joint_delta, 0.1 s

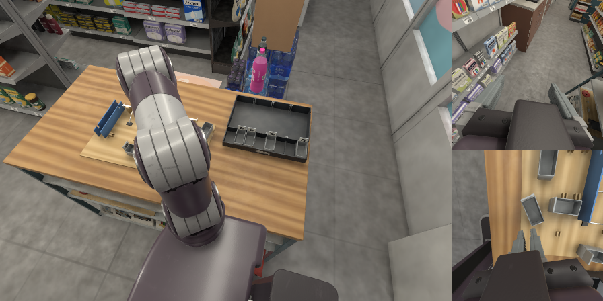R joints 53 10 62 89 37 19 -102, 289 -422 984, 19 6 -98, 24 -97 -2, 14. L joints 64 -6 40 132 -60 -52 15, 337 411 1183, 85 19 -50, 21 -98 0, 94. Torso joints 852. Base. Head -75 58. Camera -42 -67 1713, 14 -51 -85, -97 -26 0

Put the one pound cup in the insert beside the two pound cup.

R440514517445526526450500 L500500500500499500500500
